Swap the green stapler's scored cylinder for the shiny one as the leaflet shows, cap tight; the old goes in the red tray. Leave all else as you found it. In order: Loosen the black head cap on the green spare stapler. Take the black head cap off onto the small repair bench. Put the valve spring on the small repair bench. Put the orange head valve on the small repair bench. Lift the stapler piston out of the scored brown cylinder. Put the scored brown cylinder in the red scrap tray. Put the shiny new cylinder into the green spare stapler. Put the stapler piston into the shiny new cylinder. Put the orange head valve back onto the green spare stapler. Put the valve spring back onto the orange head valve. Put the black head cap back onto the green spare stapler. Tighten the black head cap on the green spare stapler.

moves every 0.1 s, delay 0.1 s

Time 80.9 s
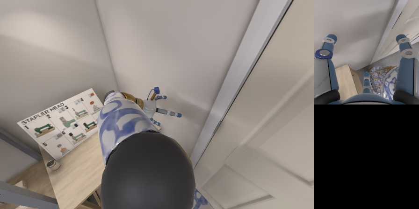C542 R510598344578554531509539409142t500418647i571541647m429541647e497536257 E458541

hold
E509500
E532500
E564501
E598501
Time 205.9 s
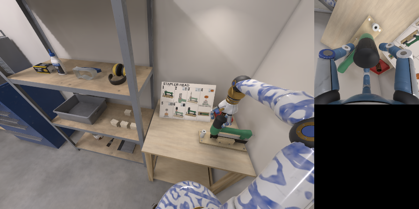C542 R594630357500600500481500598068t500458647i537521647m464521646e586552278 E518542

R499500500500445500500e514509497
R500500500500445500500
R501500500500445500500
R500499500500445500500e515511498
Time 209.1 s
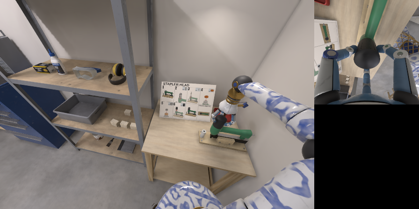C542 R594630357500600500440500420051t500467646i529517646m471517646e602565277 E518542

R500500500500557500500
R500500500500556500500
R500500500500556500500
R500500500500556500500e487489501
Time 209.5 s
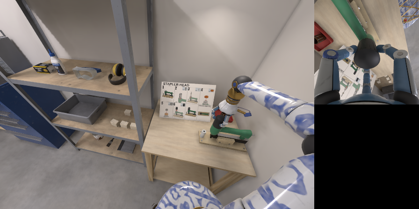C542 R594630357500600500400500491051t500467646i529517646m471517646e596559277 E518542

R500500501500556500500
R500500501500556500500
R500499501501556500500
R500500501501557500500e487491501
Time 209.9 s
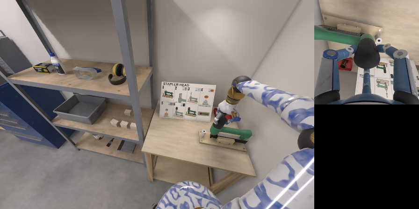C542 R594630357500600500426501568051t500467646i530517646m471517646e590555278 E518542

R500500500500557500500
R500500501500556500500
R500499501500556500500
R500499501501556500500
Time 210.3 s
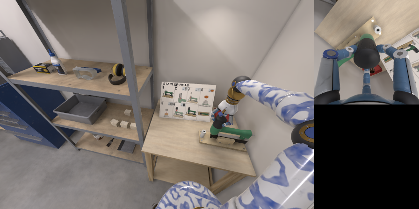C542 R594630357500600499501501600051t500467646i529517646m471517646e584551279 E518542

R500500501501556500500e489495502
R500500501500556500500
R500499501500556500500
R500499501500556499500
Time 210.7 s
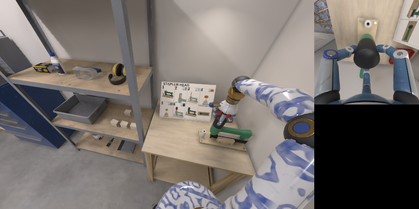C542 R593630357500600499575501566051t500467646i529517646m471517646e579549280 E518542

R500500500500556500500
R500499500501557500500e491497502
R500499500500556499500
R500499500500556499500
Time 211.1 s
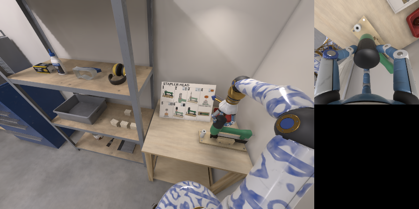C542 R593630357500600500599500489051t500467646i529517646m471517646e574548281 E518542

R500499500500556500500
R501499500500556500500
R501499500500556499500e493498503
R500499500500554499500
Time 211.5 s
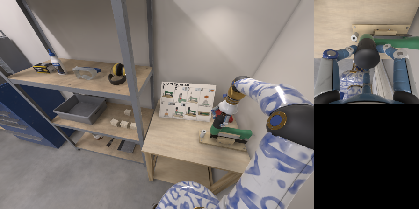C542 R594630357500600500559500419051t500467646i529517646m471517646e570547283 E518542

R500500500500541500500
R501500500500527500500i464481480m531479482
R501500500500521500500
R501500500500520500500
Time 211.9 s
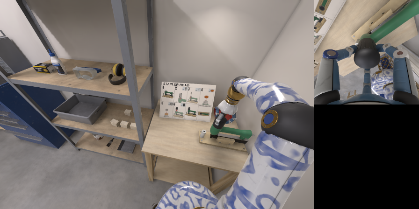C542 R594630357500600500509500400051t500467646i531515646m473519646e568547283 E518542

R501500500500519500500i462484480m528475482
R501500500500518500500
R501500500500513500500i459490479m525470482
Ri458492480m523467482
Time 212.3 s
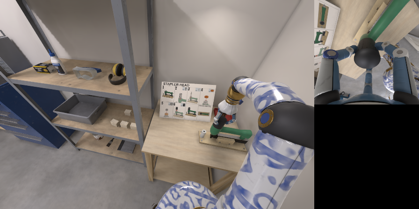C542 R593630358500600500485500401051t500468646i533509646m477524645e567547284 E518542

Ri457494480m522465482
Ri457495479m521464481
Rt500521492i465494485m519472486
Rt500507498i488497497m507492497
Rt500499500i501500500m500501500
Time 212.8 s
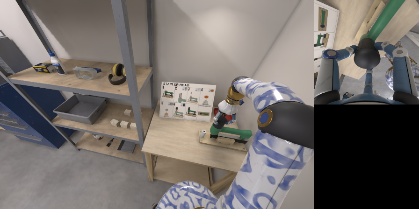C542 R593630358500600500484500401051t500468646i533509646m477524645e567547284 E518542

Rt500499500i501501500m499500500
Rt500498500i501502500m498500500
Rt500498500i501502500m498500500
Rt500495500i504505500m494500500
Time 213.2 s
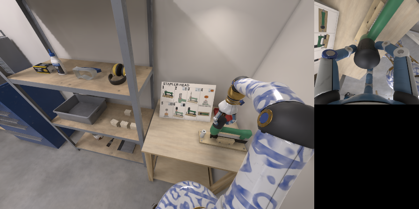C542 R594630358500600500482500402057t500465646i535511646m474527645e567547284 E518542

Rt500491501i505508501m488499501
Rt500493501i503509501m489497501
Rm492497501
Ri500504500
